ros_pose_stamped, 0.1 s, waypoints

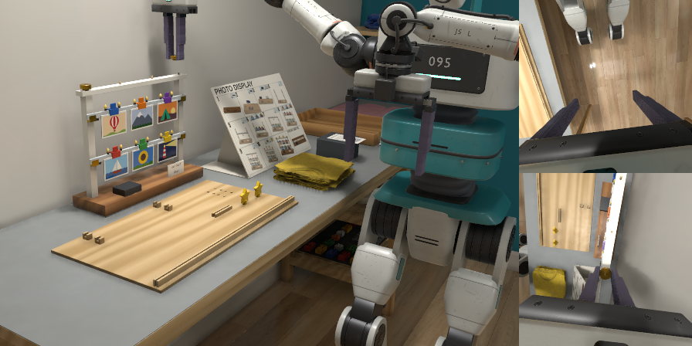R 151 -750 369, 1 0 -100, -1 -100 0, 27. L 439 -5 263, 0 0 -100, 0 100 0, 128. Base. Camera 1442 332 574, -81 -49 -31, -53 85 3
right_pose: {position: {x: 0.1506, y: -0.7502, z: 0.3694}, orientation: {x: -1.000, y: 0.003, z: -0.003, w: 0.002}}
right_gripper: {position: 0.0266}
left_pose: {position: {x: 0.4387, y: -0.0053, z: 0.2630}, orientation: {x: 0.000, y: 1.000, z: 0.000, w: 0.001}}
left_gripper: {position: 0.1280}
base: {forward: 0.0000, left: 0.0000, turn_left: 0.000}

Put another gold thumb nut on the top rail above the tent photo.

right_pose: {position: {x: 0.1522, y: -0.7502, z: 0.3689}, orientation: {x: -1.000, y: 0.002, z: -0.001, w: 0.002}}
right_gripper: {position: 0.0001}
left_pose: {position: {x: 0.4409, y: -0.0049, z: 0.2620}, orientation: {x: 0.000, y: 1.000, z: 0.000, w: 0.000}}
base: {forward: -0.0309, left: 0.0000, turn_left: 0.000}
